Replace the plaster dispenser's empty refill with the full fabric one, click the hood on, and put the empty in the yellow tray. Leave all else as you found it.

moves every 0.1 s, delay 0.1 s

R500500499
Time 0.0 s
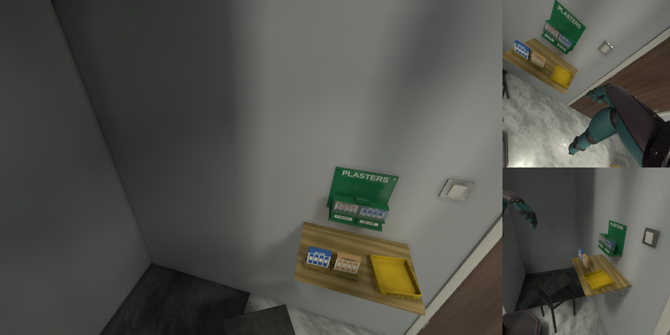C534 R638628292500600500535500594096t515488623i521606624m504606625r487607622l472604602e557535244

B504497498
B513488494
B524476489
B533466485
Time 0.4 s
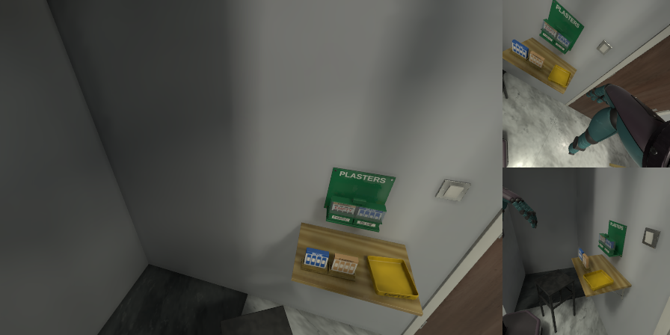C534 R638627292501600500535500594096t515488623i521606624m504606625r487607622l472604602e557534244

B538462483
R502500501 B537464483
B531470486
B520480491
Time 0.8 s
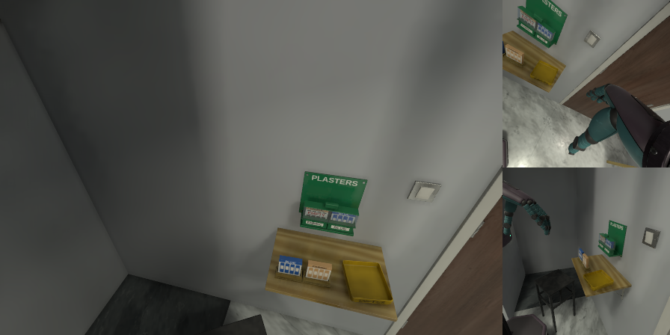C534 R637629292500600500535500594096t515488623i521606624m504606625r487607622l472604602e555535243

B508492496
hold
hold
hold
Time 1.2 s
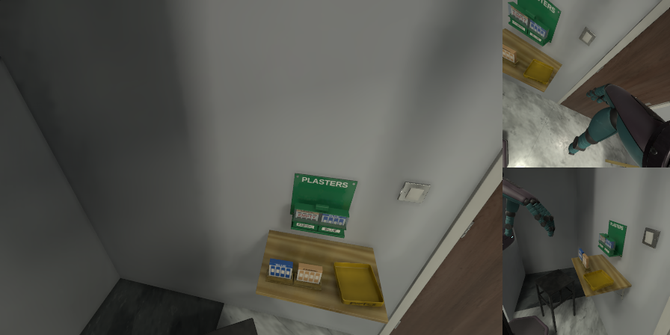C534 R637628291500600500535500594096t515488623i521606624m504606625r487607622l472604602e556535244

hold
hold
hold
hold
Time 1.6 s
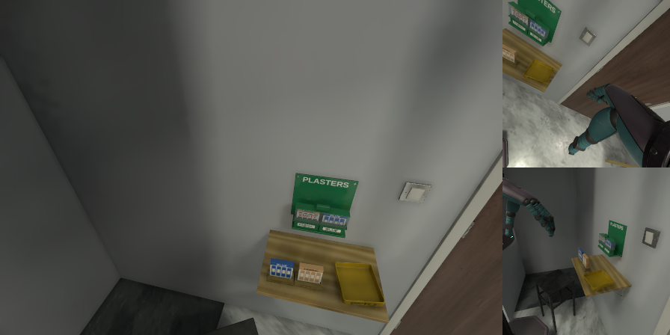C534 R638628292500600500535500594096t515488623i521606624m504606625r487607622l472604602e557535244

hold
Rr500498500
Ri501500500m501500500r500475500l501490505
Ri502500500m502500500r501445484l504460505
Ri502500500r502441459l507438483
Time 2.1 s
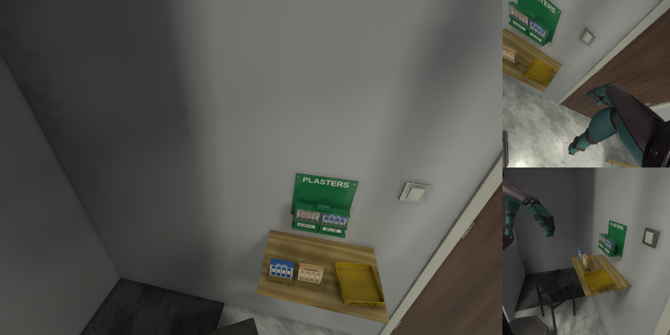C534 R638628292500600500535500594096t515488623i522605624m505606625r488578620l473589609e557535244

Rr502462446l506449456
Rr501488463l503476456
Rl500498474
Rr500501497l500500494
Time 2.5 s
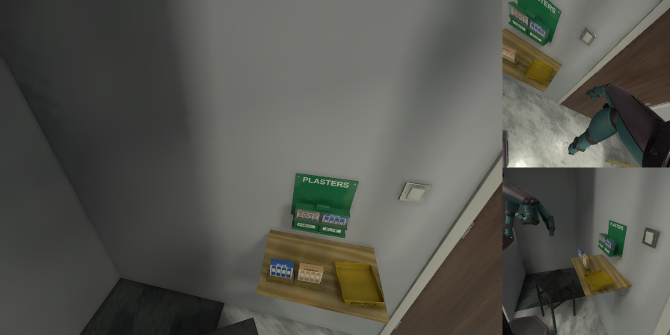C534 R638628292500600500535500594096t515488623i523606624m506606625r489540568l478538563e557535244

R499500501t500506501i501491501m500493500r501500498l500501497
R495502509t500512501i500485501m500488500
R489504519t500513501i500486500m500488500
R482507535500499500500t500513500i500489500m500488500
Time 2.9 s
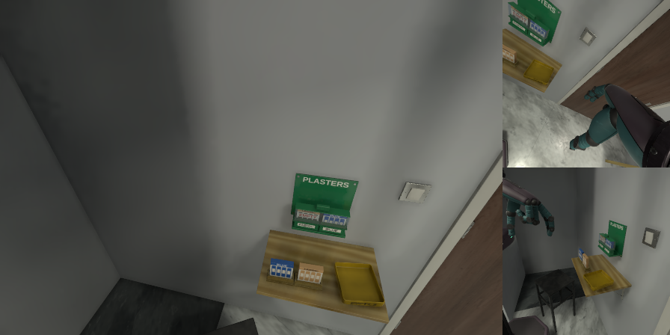C534 R637629294500600500535500594080t515499624i523591625m506595625r490540566l478539560e557535245

R475509548t500512500i500488500m500488500
R470511557500498500500t500513500i500487500m500488500
R467512562t500513500i500488500m501488500
R466513564500498500500t500511500i500488500m501488500
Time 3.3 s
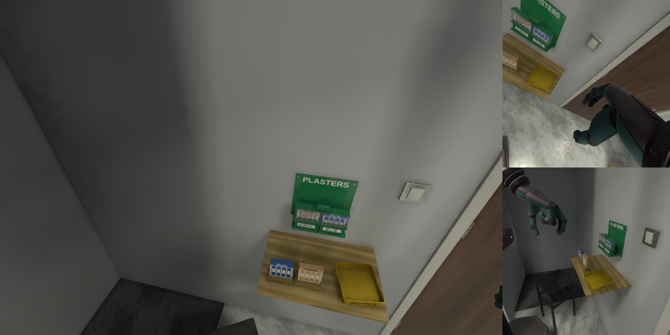C534 R628632311500600499533501594050t515514624i523576625m506581625r490540566l478539560e557535246

R466513565t500510500i500495500m500488500
R466513565501498500500t500508500i500495500m500495500
R466513565t500503500m500496500
R466513565501498499500t500499500i500499500m500499500
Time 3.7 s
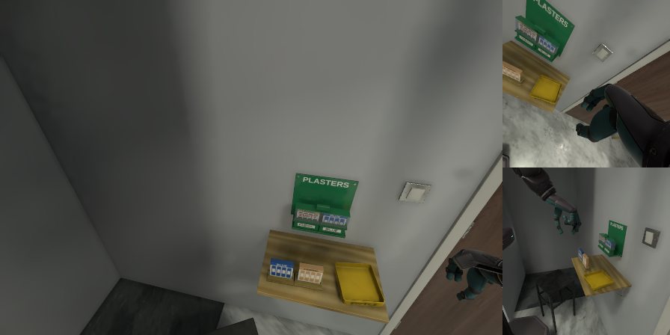C534 R618636332499600499532501595031t515524624i523569625m506571625r490540566l478539560e562536252

R466513565501498499500t501507498i500495499m500494498r500500499l501500498
R466512565t500501500i500499500m500499500r499500500l501500499
R466512565501498500500t500509498i500496499m500496499r500500499l500500499
R466512564t499498501i500502501m500502501r500500501l500500501
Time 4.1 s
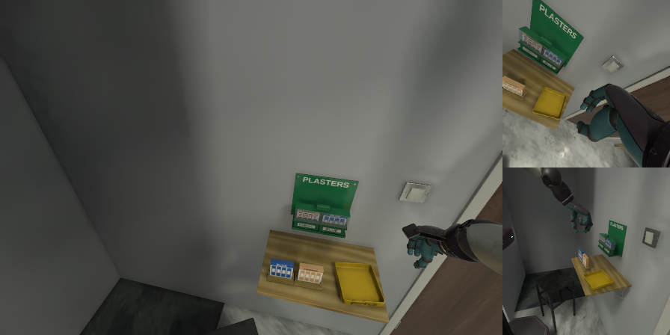C534 R608640351500600500530500595025t515527624i523566625m506567625r490540566l479539559e565538260

R466513564501498500500
R466513564t500496501
R466513564500498500500i500501500
R466512564
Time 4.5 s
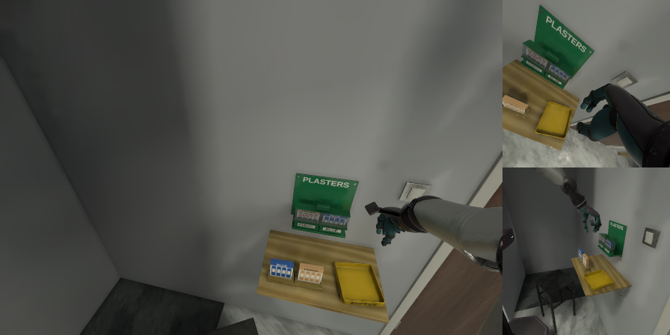C534 R598645372500600500528500596028t515526624i523568626m506569625r490540566l479539560e565543275

R466512564500498500500
R466512564501498499500
R466513564
R467513564501498499500
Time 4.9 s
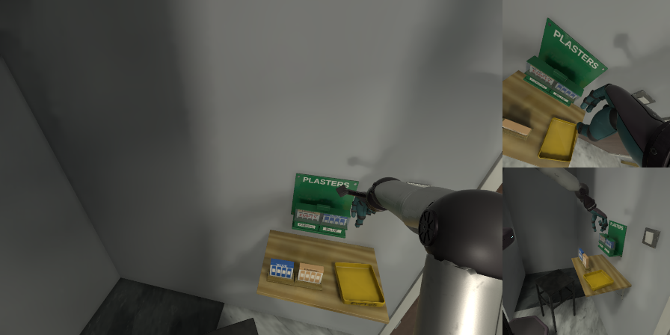C534 R585649396500600499526501597028t515525624i524568626m506569625r490540566l479539560e559553296

R467513563
R468513561501498500500
R471514555
R478515542
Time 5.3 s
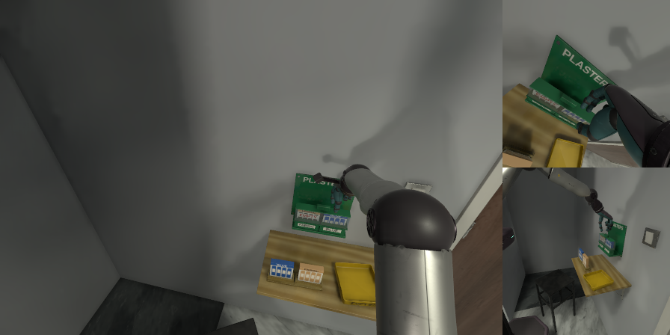C534 R576653414500600499524501597028t515525624i524568626m506569625r490540566l479539560e554563307

R486515527
R493510513
hold
hold
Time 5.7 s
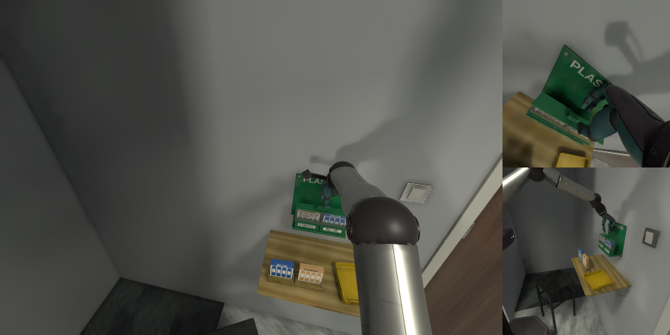C534 R572658424500600500524500597028t515525624i524568626m506569625r490540566l479539560e552574315

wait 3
R501499498
R502498497
hold
hold
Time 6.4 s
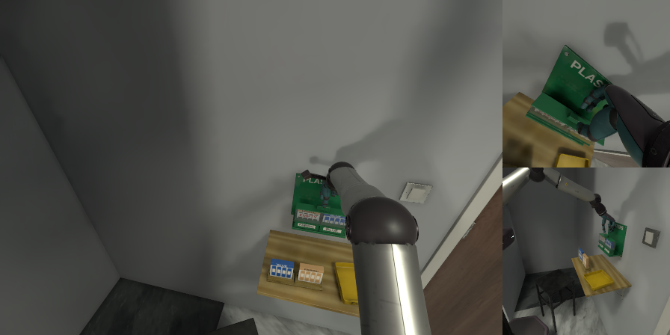C534 R572658424500600500524500597028t515525624i524568626m506569625r490540567l479539560e552574315

hold
R500500498
R500507497
R501514497t500505500i500494500m500495500
R501519497
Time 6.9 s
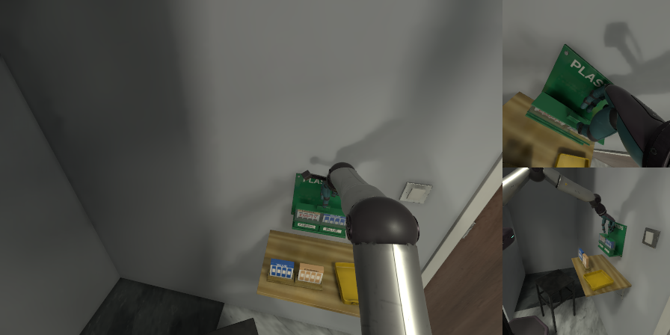C534 R572660424500600500524500597026t515526624i524567626m506568625r490540567l479539560e552574315

R501520497t500505500i500494500m500495500
R500514497t500504500i500494500m500495500
Rt500504500i500494500m500495500
Rt500504500i500493500m500495500
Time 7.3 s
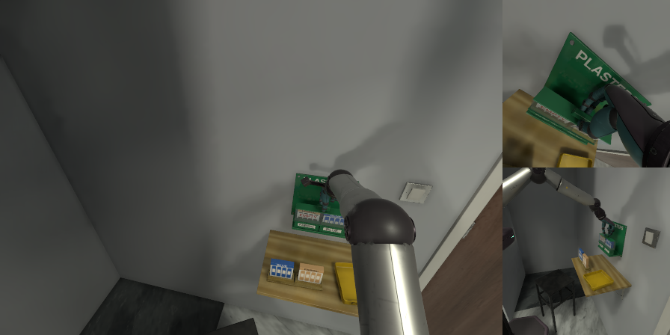C534 R572665423500600500524500597013t515532624i524560626m506561626r490540566l479539560e552576316

Rt500504500i500499499m500494500
Rt500505499i499494498m500497499r500500499l500500499
Rt501517494i498489496m499492496r500500497l500500497
Rt503527488i497483494m499487493
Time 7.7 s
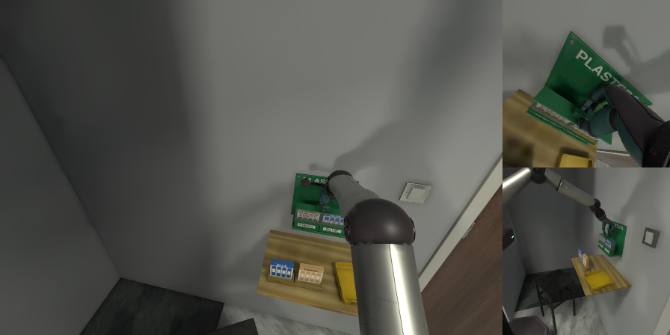C534 R572665423500600500524500597010t515534625i524559626m507559626r490540566l479539559e552576316

Rt504529486i496482492m499486492r500500497l501500497
R501499498t504530486i496481492m499485492r500500497l501501498
R501498498t503529487r500500497l501501498
R501495498r500500497l500500498
R500490498r500500497l500500498
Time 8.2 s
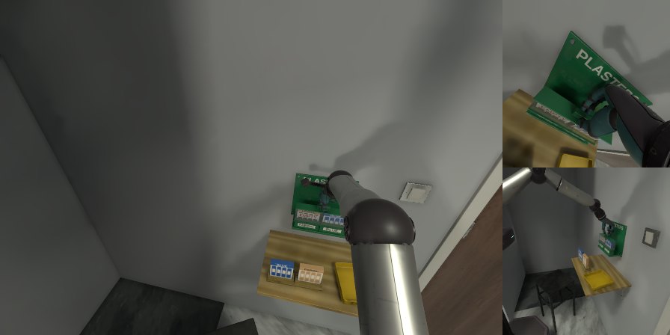C534 R572665423500600500524500597008t516535624i525558626m507558625r490540561l479540556e552576316

R500484498
R500478498r500501497l500501498
R501481498
R501486499
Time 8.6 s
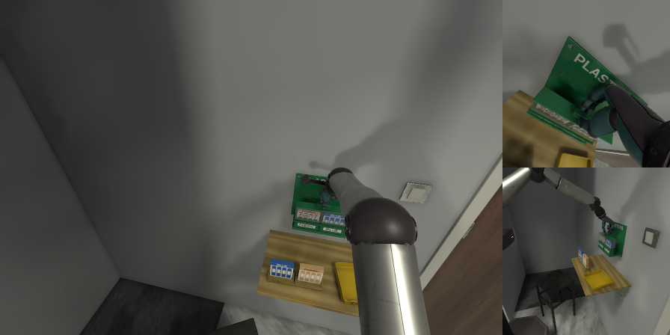C534 R572662423500600500524500597008t516535624i526557626m507558625r491540558l479540553e552574315

R501493499500499501500t504530487i495483493r499501499l500501499
hold
hold
R501499498500500500500r500502499l500500499
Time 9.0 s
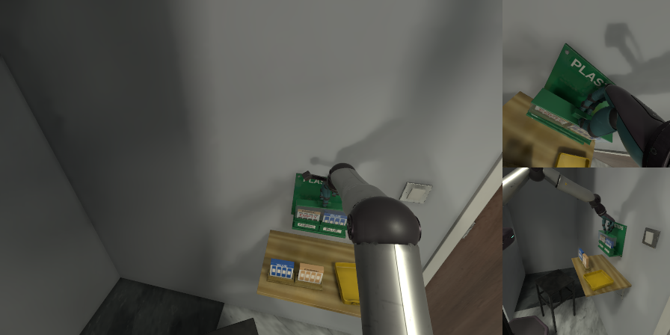C534 R572659423500600500523500597008t515534624i525557626m507558625r490541557l478542552e552573315

R501497498t504528488i495484493m498487494
R501489498t504523491i496486495m498489495
R500479498t504520493i497487496m499490496
R500467497t503518494i498488496m500492497
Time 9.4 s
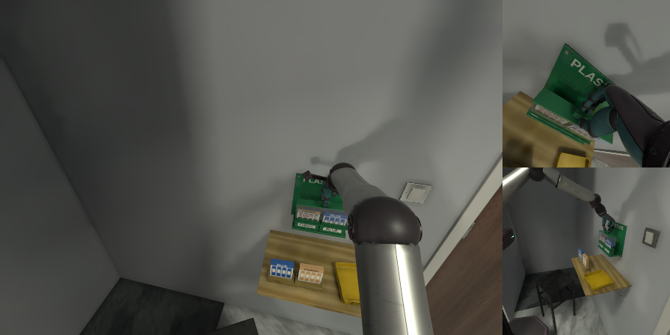C534 R572657423500600500523500597008t515534624i524557626m506558625r490543556l478542551e552572314

R498461493t503516495i498489496
R491465480t503516495i498490496m499493497
R482477465t503515495i498491496m499494497
R476502457t503515495
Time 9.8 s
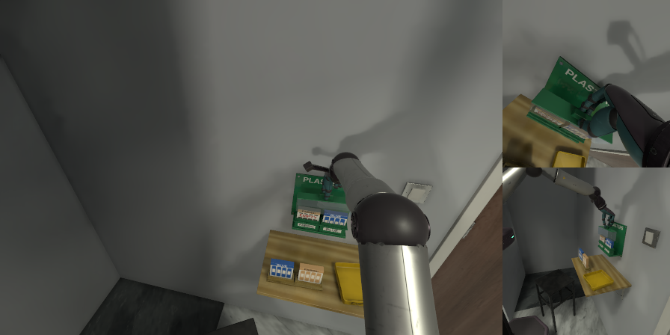C534 R570646420500600500523500597009t515533625i525556626m506558626r490543556l478542551e550565308

R474525457t503514495i498492497m500495497
R478548468
R483562480t502514496
R488569489
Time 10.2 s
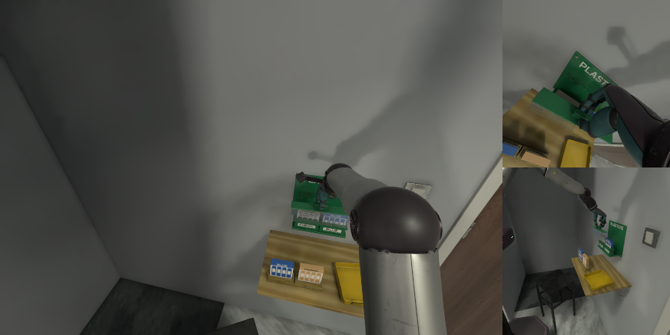C534 R562655409500600500523500597009t516533624i525557626m507558625r490543556l478542551e545561305

R489571493t502513496m499495498
R490571494
R490571494
R491569495501500501500t503513496
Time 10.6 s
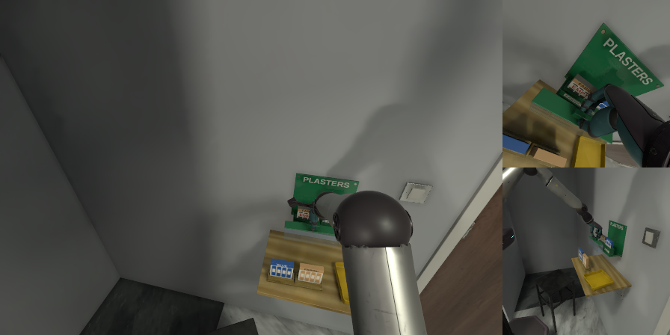C534 R559675407500600500523500597009t515533624i525557626m506558625r490543556l478542551e543568311

R492565495
R495552497
R497539497
R499522498
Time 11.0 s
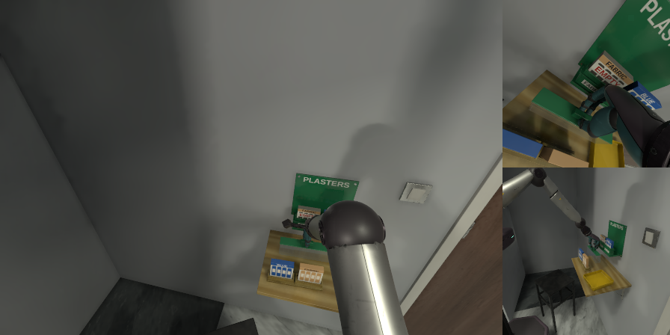C534 R556698405499600500523500597009t515533624i525557626m506558625r490543556l478542551e542582319

hold
hold
hold
hold
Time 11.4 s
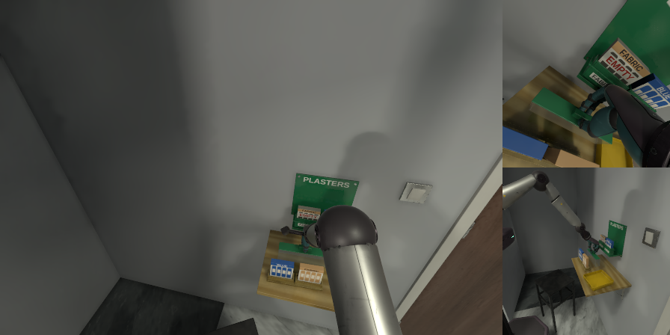C534 R555703405499600501523500597009t515533624i525557626m506558625r490543556l478542551e542584321

R501506499501499500500
R500513499501497499500
R500521499501497499500
R500523500501497499500
R501522499501498500500
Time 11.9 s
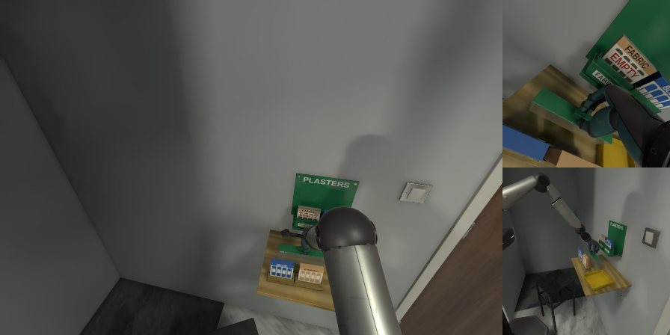C534 R555706406500600501521499598009t515533624i525557626m506558625r490543556l478542551e543586322

R501517499
R501511498
hold
hold
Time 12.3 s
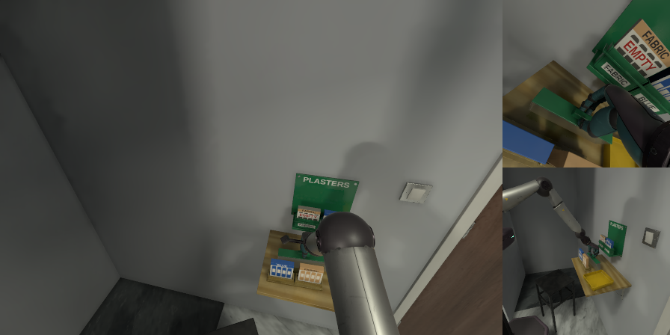C534 R555713406500600502519498598009t515533624i525557626m506558625r490543556l478542551e544591324

hold
R501499499t501506498i499496498m500498499
R501497499t500499500i500499500m500499500
Rt500498500i500502500m500502500
Rt500496500i500504500m500504500
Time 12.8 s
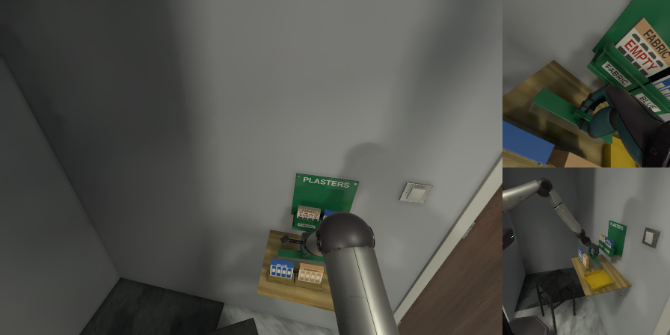C534 R555712406500600502519498598012t515531625i525558626m506559626r490543556l478542551e544591324

Rt500491500i500513500m500511500r500499502l500499501
Rt500489500i499514500m500512500r500497503l501497503
Rt500494500i499509500m500508500r500499505l501498505
Ri499503499r500499504
